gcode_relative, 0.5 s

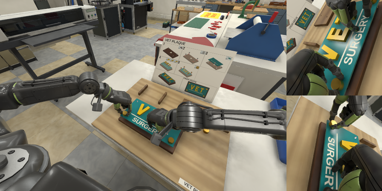R 350 93 71, 1 0 -100, 48 87 1, 19, tips 15 23 124, 15 71 125, 6 44 75, -10 40 66, -21 39 60. L 375 255 74, 0 0 -100, -65 76 0, 4, tips 5 -32 125, 27 -57 126, 7 -44 70, -10 -42 63, -22 -41 56. Base. Camera 93 34 529, 66 29 -70, 40 -92 0

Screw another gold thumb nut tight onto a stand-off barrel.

T1 G91 G1 X0.3 Y-0.1 Z-0.1 A0.0 B0.0 C0.0 S17.9
T2 G91 G1 X0.3 Y-0.1 Z-0.1 A0.0 B0.0 C0.0 S13.5
T2 M100 (thumb) 1.5 19.2 1.7
T2 M100 (index) -2.6 -17.7 3.0
